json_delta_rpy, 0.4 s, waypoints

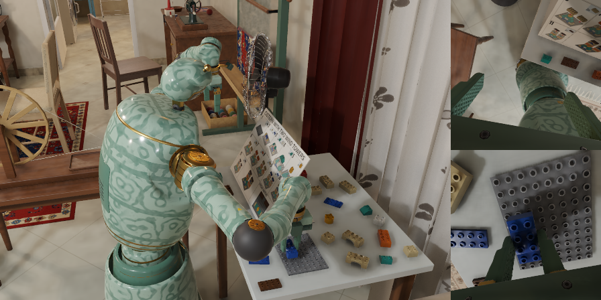R 391 -365 44, -1 -1 -100, 99 -14 -1, 31. L 348 217 302, 0 0 -100, 0 -100 0, 110. Base. Camera -135 -1212 932, 31 82 -49, 93 -36 -1

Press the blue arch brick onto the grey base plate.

{"right": {"position": {"x": 2.0, "y": 4.6, "z": -1.1}, "grip": 0.00}}
